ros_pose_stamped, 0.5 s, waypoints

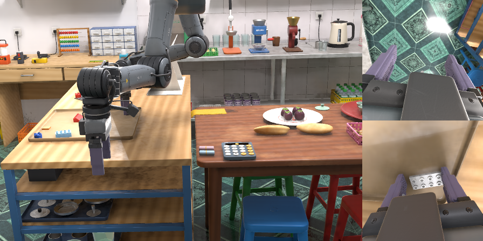R 281 -296 874, 0 0 -100, 28 -96 0, 68. L 203 737 1050, 0 0 -100, 0 -100 0, 94. Base. Camera -27 1858 1527, 2 -95 -31, -100 -1 -3
right_pose: {position: {x: 0.2813, y: -0.2964, z: 0.8735}, orientation: {x: 0.990, y: 0.142, z: 0.002, w: 0.001}}
right_gripper: {position: 0.0677}
left_pose: {position: {x: 0.2032, y: 0.7368, z: 1.0505}, orientation: {x: -1.000, y: 0.000, z: 0.000, w: 0.000}}
left_gripper: {position: 0.0940}
base: {forward: 0.0000, left: 0.0000, turn_left: 0.000}

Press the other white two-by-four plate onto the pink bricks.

right_pose: {position: {x: 0.2745, y: -0.3022, z: 0.8735}, orientation: {x: 0.989, y: 0.146, z: 0.002, w: 0.001}}
left_pose: {position: {x: 0.2032, y: 0.7366, z: 1.0508}, orientation: {x: -1.000, y: 0.000, z: 0.000, w: 0.000}}
